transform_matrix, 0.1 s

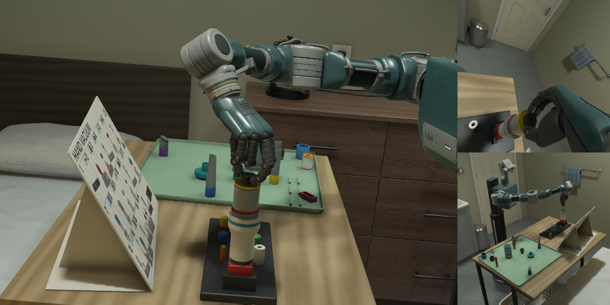R 573 166 237, 0 0 -100, -58 81 0, 26, tips 15 27 125, 23 68 125, 6 67 125, -10 40 66, -21 39 60. Base. Camera 880 1192 615, -24 -92 -31, -97 23 7
matrix: -0.812 -0.583 0.003 0.573 -0.583 0.812 0.002 0.166 -0.004 0.000 -1.000 0.237; gripper: 0.026; thumb: 0.015 0.027 0.125; index: 0.023 0.068 0.125; middle: 0.006 0.067 0.125; ring: -0.010 0.040 0.066; little: -0.021 0.039 0.060
base: 0.000 0.000 0.000

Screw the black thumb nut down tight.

matrix: -0.832 -0.554 0.002 0.573 -0.554 0.832 0.002 0.167 -0.003 0.001 -1.000 0.237; gripper: 0.018; thumb: 0.015 0.032 0.125; index: 0.023 0.064 0.125; middle: 0.006 0.062 0.125
